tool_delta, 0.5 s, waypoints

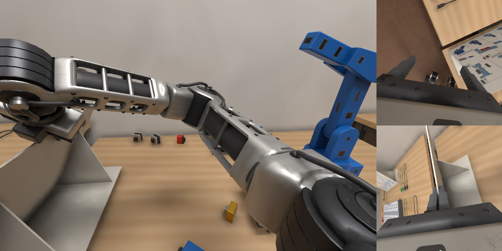R -291 172 325, -45 68 58, 86 50 7, 3. L -406 132 -1, -26 95 18, 54 -1 84, 110. Base. Head -50 25. Camera 443, 0 42 91, 100 0 0

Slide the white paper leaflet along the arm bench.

R495504505499502501497 L500500500 B500500500
